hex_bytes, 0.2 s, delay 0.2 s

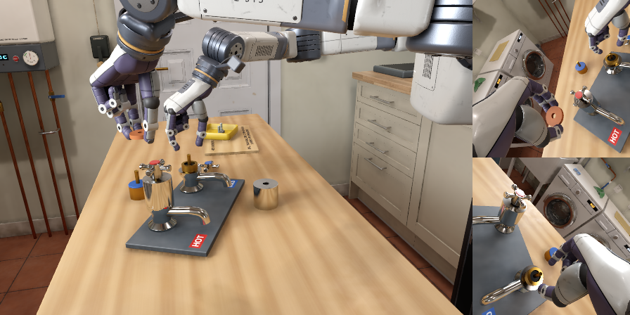R -117 248 765, 0 100 0, -90 0 -44, 22, tips 15 20 124, 15 71 125, 6 44 65, -10 41 59, -22 40 53. L -152 152 537, 0 100 0, 72 0 -69, 27, tips 14 -24 124, 24 -66 125, 6 -66 125, -10 -43 56, -22 -42 51. Base. Camera 368, -1 35 94, 100 4 0

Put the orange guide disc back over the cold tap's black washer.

5F86727248068107C9AF680080080080080080080080281D80080A8107FD80480DA536DA8E77FD7F9687DFE800800800800800800800800800800800800800800800800800800
